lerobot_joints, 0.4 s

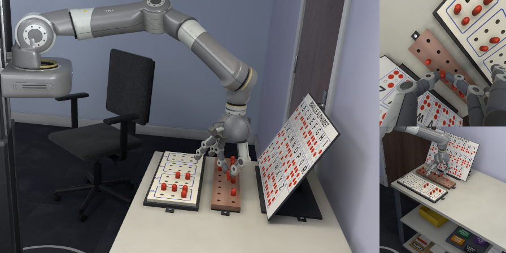R joints -3 76 -62 77 46 80 156, 628 -335 906, 0 0 -100, -44 90 0, 9, tips 0 -18 175, 30 113 166, 0 15 178, -30 113 166. Torso joints 857. Camera 199 -1419 1426, 25 91 -32, 97 -24 7
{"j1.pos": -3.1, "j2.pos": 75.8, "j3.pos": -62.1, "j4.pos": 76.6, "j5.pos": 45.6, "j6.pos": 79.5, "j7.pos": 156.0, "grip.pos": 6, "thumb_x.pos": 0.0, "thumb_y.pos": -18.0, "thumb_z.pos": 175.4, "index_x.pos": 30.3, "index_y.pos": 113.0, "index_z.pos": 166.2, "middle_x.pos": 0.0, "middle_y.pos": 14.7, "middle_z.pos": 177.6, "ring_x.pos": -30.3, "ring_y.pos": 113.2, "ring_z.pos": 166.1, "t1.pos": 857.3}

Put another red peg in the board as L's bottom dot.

{"j1.pos": -11.5, "j2.pos": 70.3, "j3.pos": -62.7, "j4.pos": 96.9, "j5.pos": 50.8, "j6.pos": 73.0, "j7.pos": 148.0, "grip.pos": 0, "thumb_x.pos": 0.0, "thumb_y.pos": -7.3, "thumb_z.pos": 171.3, "index_x.pos": 30.3, "index_y.pos": 99.9, "index_z.pos": 174.3, "middle_x.pos": 0.0, "middle_y.pos": -1.6, "middle_z.pos": 170.9, "ring_x.pos": -30.3, "ring_y.pos": 100.0, "ring_z.pos": 174.2, "t1.pos": 858.7}
